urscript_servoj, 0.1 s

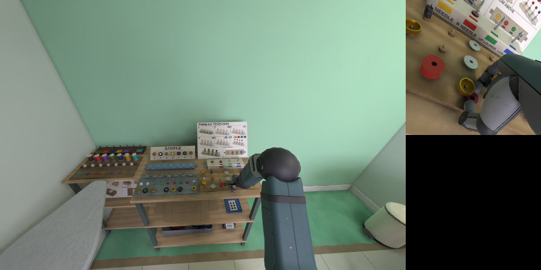R joints -1 40 113 -10 9, 619 32 4, 1 9 -100, 99 -10 0, 7, tips 18 31 107, 18 61 107, 6 44 65. Torso joints 610. Camera 29 180 764, 85 7 -52, 8 -100 0
servoj([-0.0211, 0.7020, 1.9643, -0.1755, 0.1574])
rq_move(237)
set_thumb([0.018, 0.031, 0.107])
set_index([0.018, 0.061, 0.107])
set_middle([0.006, 0.044, 0.065])
set_torso([0.610])

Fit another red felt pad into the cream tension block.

servoj([-0.0213, 0.7055, 1.9625, -0.1776, 0.1570])
rq_move(255)
set_thumb([0.018, 0.035, 0.104])
set_index([0.019, 0.056, 0.105])
set_middle([0.006, 0.044, 0.064])
